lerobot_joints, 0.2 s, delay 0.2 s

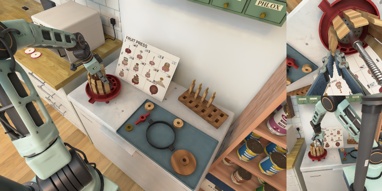R joints -72 35 -43 103 11 41 56, 484 270 161, 28 -14 -95, 45 89 1, 6. Torso joints 407. Base. Camera 27 -236 815, 55 32 -77, 51 -86 1
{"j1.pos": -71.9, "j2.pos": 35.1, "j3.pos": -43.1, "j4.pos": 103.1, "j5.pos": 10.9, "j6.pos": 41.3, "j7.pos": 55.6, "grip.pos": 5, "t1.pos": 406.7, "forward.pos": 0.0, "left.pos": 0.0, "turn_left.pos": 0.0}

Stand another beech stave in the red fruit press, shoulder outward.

{"j1.pos": -72.0, "j2.pos": 35.2, "j3.pos": -43.1, "j4.pos": 103.2, "j5.pos": 10.9, "j6.pos": 41.2, "j7.pos": 55.7, "grip.pos": 15, "t1.pos": 406.7, "forward.pos": -0.1, "left.pos": 0.2, "turn_left.pos": 0.0}
